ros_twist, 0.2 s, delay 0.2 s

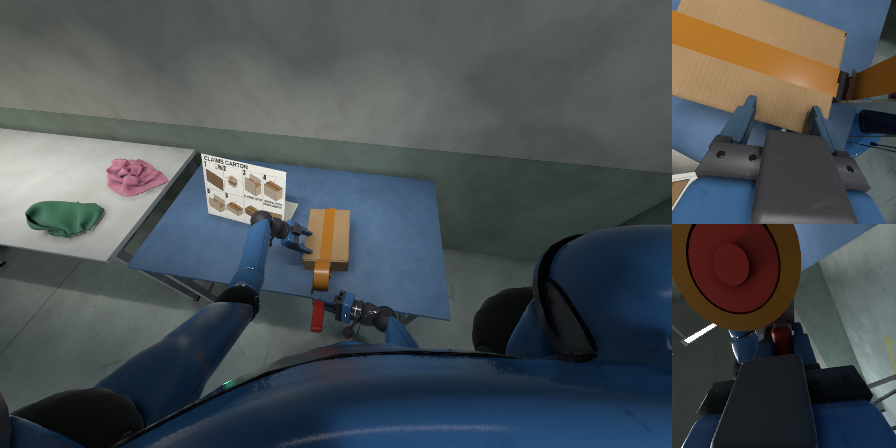R 313 6 186, 49 87 -9, -34 9 -94, 27. L 564 2 122, -8 -64 -76, -99 13 0, 75. Base. Head -12 56. Camera 96 -14 931, 55 -12 -83, -21 -98 0

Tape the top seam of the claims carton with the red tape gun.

right_twist: {linear: {x: 0.007, y: -0.002, z: -0.044}, angular: {x: 0.00, y: 0.00, z: 0.00}}
right_gripper: {position: 0.001}
left_twist: {linear: {x: 0.000, y: 0.000, z: 0.000}, angular: {x: 0.00, y: 0.00, z: 0.00}}
left_gripper: {position: 0.075}
cmd_vel: {linear: {x: 0.000, y: 0.000}, angular: {z: 0.00}}
head: {pan: 0.00, tilt: 0.00}
